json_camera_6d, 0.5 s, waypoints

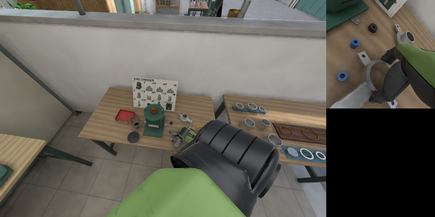R 151 233 905, 8 74 67, 5 -68 74, 75, tips 14 4 124, 24 94 126, 6 94 125, -10 43 56. Base. Head -40 53. Camera 893, 0 -60 -80
{"arm": {"position": [0.151, 0.233, 0.905], "rotation": [-0.995, 0.022, 0.094, 0.054, -0.675, 0.736], "gripper": 0.075, "thumb": [0.014, 0.004, 0.124], "index": [0.024, 0.094, 0.126], "middle": [0.006, 0.094, 0.125], "ring": [-0.010, 0.043, 0.056]}, "base": [0.000, 0.000, 0.000], "head": [-0.699, 0.929]}

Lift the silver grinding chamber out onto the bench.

{"arm": {"position": [0.160, 0.229, 0.908], "rotation": [-0.994, 0.021, 0.106, 0.064, -0.675, 0.735], "gripper": 0.079, "thumb": [0.014, 0.001, 0.124], "index": [0.024, 0.096, 0.126], "middle": [0.006, 0.096, 0.125], "ring": [-0.010, 0.043, 0.056]}, "base": [0.000, 0.000, 0.000], "head": [-0.696, 0.929]}
